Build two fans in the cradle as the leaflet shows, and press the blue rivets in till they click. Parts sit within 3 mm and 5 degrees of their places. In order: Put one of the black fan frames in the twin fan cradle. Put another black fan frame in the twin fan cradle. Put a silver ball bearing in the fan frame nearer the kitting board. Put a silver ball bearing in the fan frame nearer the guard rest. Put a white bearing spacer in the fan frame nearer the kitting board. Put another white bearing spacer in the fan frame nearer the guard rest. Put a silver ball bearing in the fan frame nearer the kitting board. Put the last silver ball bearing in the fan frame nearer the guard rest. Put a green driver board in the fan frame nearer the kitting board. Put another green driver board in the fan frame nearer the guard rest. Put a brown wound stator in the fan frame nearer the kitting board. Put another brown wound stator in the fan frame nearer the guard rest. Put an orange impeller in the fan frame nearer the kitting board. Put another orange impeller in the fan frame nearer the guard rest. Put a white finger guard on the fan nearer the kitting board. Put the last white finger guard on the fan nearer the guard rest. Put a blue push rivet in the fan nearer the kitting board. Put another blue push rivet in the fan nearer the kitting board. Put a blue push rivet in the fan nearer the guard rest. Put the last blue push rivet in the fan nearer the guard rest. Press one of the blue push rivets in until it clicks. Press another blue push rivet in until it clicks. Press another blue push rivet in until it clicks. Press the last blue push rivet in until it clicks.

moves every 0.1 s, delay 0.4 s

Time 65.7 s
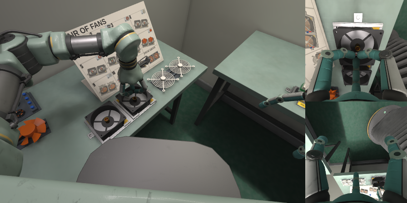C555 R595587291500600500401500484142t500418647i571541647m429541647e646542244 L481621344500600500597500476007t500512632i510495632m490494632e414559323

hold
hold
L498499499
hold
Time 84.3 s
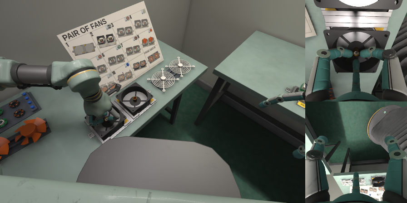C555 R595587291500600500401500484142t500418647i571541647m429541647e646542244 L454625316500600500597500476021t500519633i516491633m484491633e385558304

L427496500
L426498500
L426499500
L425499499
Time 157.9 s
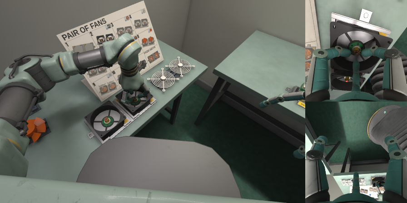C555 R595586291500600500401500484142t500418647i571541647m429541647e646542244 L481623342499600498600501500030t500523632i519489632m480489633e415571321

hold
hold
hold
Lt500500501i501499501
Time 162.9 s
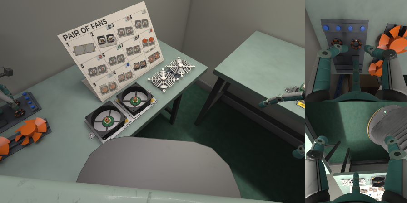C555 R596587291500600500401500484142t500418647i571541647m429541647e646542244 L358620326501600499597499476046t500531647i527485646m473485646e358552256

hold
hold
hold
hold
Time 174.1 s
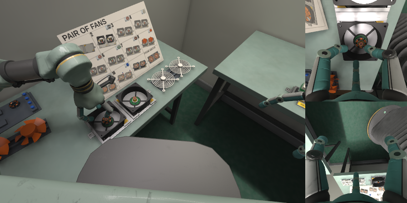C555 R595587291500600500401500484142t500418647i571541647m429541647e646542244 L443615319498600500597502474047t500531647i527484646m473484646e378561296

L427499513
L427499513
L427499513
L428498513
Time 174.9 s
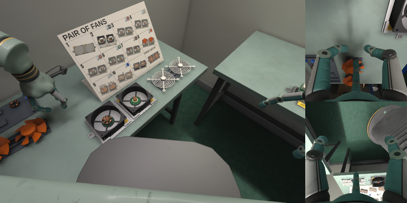C555 R596587291500600500401500484142t500418647i571541647m429541647e646542244 L403614327500600499597500475047t500531647i527484646m473484646e362554268

L428499513
L428500513
L430503512
L436509511
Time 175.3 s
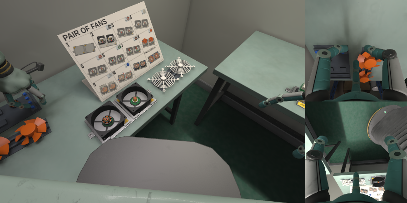C555 R596587291500600500401500484142t500418647i571541647m429541647e646542244 L381614331500600500597500476047t500531647i527484646m473484646e360552263

L445516509500499501500
L461520506
L477521503
L490515501
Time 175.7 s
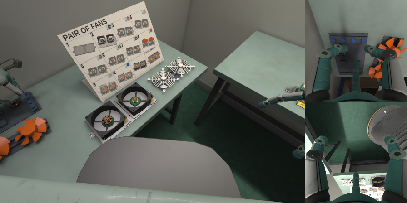C555 R596587291500600500401500484142t500418647i571541647m429541647e646542244 L359615335500600500597500476047t500531647i527484646m473484646e361553265

hold
L499502499501500500500
hold
hold
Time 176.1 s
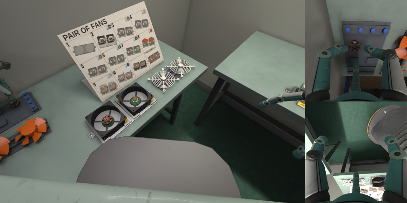C555 R596587291500600500401500484142t500418647i571541647m429541647e646542244 L347621337500600499597500477047t500531647i527484646m473484646e362555269

L501499499
L501500499
L502506499
L502512500
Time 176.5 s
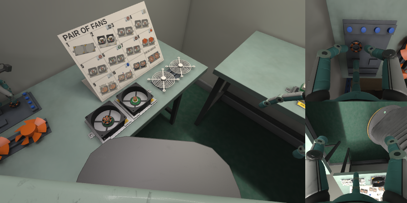C555 R596587291500600500401500484142t500418647i571541647m429541647e646542244 L346623337500600500597500477047t500531647i527484646m473484646e362555269

L502517500
L501519499
L500517499
L500513498
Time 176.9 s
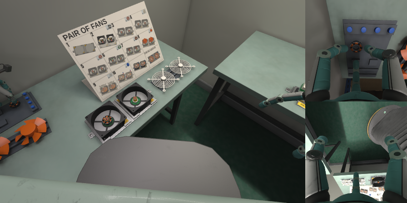C555 R596587291500600500401500484142t500418647i571541647m429541647e646542244 L346624338500600500597500477047t500531647i527484646m473484646e362556269

L500508499
hold
hold
hold
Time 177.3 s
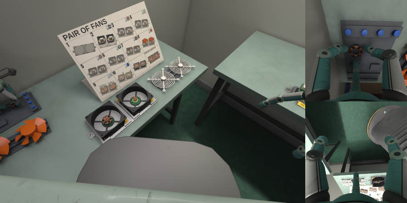C555 R596587291500600500401500484142t500418647i571541647m429541647e646542244 L346630338500600500597500477047t500531647i527484646m473484646e363558270

hold
Lt500495500i496502501m503502501
hold
Lt500494500i496502500m504503500
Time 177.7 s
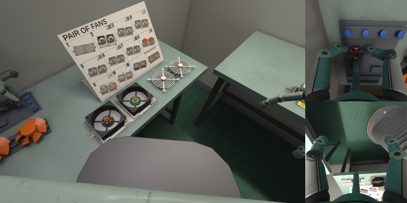C555 R596587291500600500401500484142t500418647i571541647m429541647e646542244 L346631338500600500597500477047t500531647i527484646m473484646e363558270

Lt500495500i494503500m505503500
Lt500494500m506503500
Lt500500499i499501499
Lt500498499i497502499m503501499
Lt500495498i493504497m507504497
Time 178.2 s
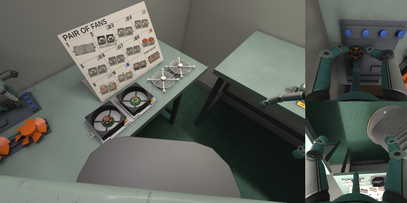C555 R596587291500600500401500484142t500418647i571541647m429541647e646542244 L346631338500600500597500477040t500526647i524486647m474485647e363558270

hold
hold
L501498499
L501496499
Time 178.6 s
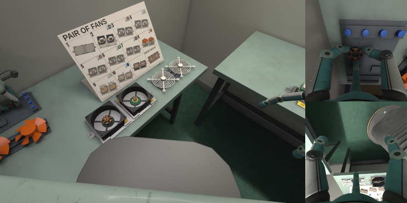C555 R596587291500600500401500484142t500418647i571541647m429541647e646542244 L346631338500600500597500477037t500524647i524487647m476486647e363558270

L501488499
L501478499
L501462499
L503449499
L511442499
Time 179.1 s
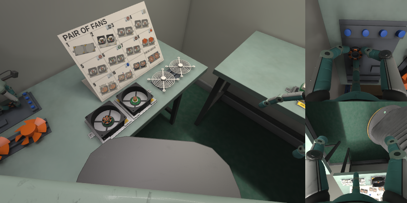C555 R596587291500600500401500484142t500418647i571541647m429541647e646542244 L346631338500600500597500477036t500523646i523487647m476486647e363558270

L523442498
L542455497
L558470497
L569485496
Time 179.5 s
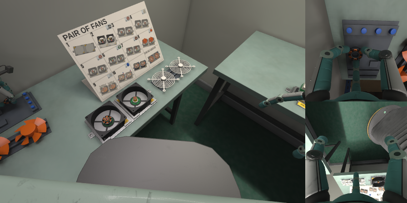C555 R596587291500600500401500484142t500418647i571541647m429541647e646542244 L347620338500600500597500477036t500523647i523487647m476486647e362554268

L575493496
L576497496
L577498496
L577499496
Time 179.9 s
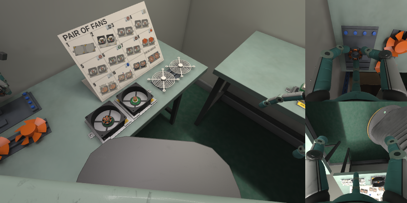C555 R596587291500600500401500484142t500418647i571541647m429541647e646542244 L358607337500600500597500477036t500523647i523487647m476486647e361551266

L577499496
L577499497
L577499497e517503537
L577499498499501499500i493502498e520504540
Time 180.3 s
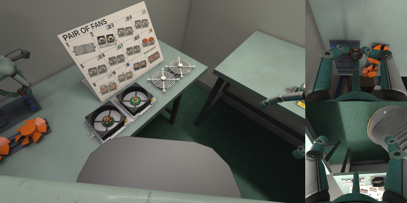C555 R596587291500600500401500484142t500418647i571541647m429541647e646542244 L381606337499600500597501477036t500523647i523487647m476486647e362552269

L576498500
L576498502
L576498504
L576499505
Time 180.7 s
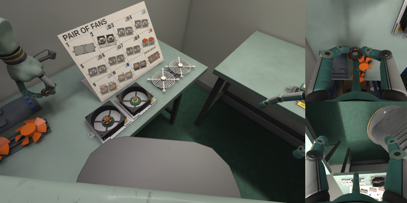C555 R596587291500600500401500484142t500418647i571541647m429541647e646542244 L405607336499600500597501477036t500523647i523487647m476486647e366554279

L576498506
L576499506
L576499507
L576499507
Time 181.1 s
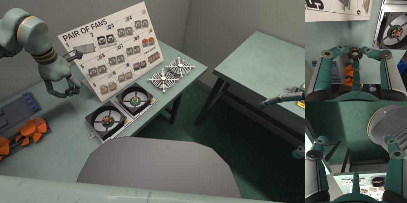C555 R596587291500600500401500484142t500418647i571541647m429541647e646542244 L428607337500600499597500476036t500523646i523486647m476486647e376556294

L575500507
L575504507e565510540
L572510506e564514534
L558523505501501500500e553521524
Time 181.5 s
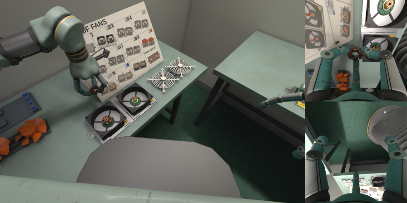C555 R595587291500600500401500484142t500418647i571541647m429541647e646542244 L451607339500600499597500476036t500523646i523486647m476486647e391558309

L541534503e538528513
L522537501e520527504
L509533500e509524499
L502521499
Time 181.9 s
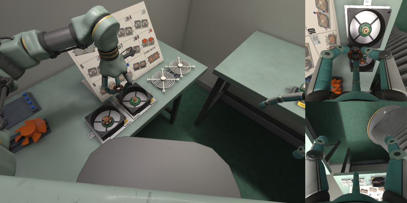C555 R595587291500600500401500484142t500418647i571541647m429541647e646542244 L473608342500600499597500476036t500523646i523486647m476486647e410561321

L500511499
Li494504498m507502498
hold
hold
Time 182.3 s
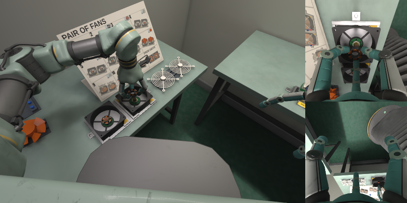C555 R595587291500600500401500484142t500418647i571541647m429541647e646542244 L481619342500600500597500476036t500523646i523486647m476486647e414568321

hold
L500502499
L501505500
L501508500
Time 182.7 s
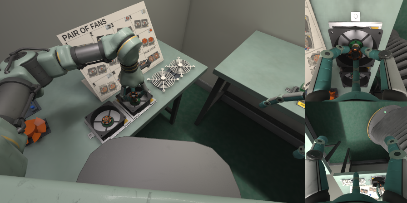C555 R595587291500600500401500484142t500418647i571541647m429541647e646542244 L482621343500600500597500476036t500523646i523487647m476486647e415569321

L501508500
L500506499
L499505499
L499505499i493502498m506504498
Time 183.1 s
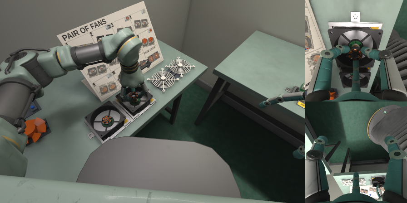C555 R595587291500600500401500484142t500418647i571541647m429541647e646542244 L482622343500600500597500475036t500523646i523487647m476486647e415570321

L498506499
L499507499
L499506499
L499505499
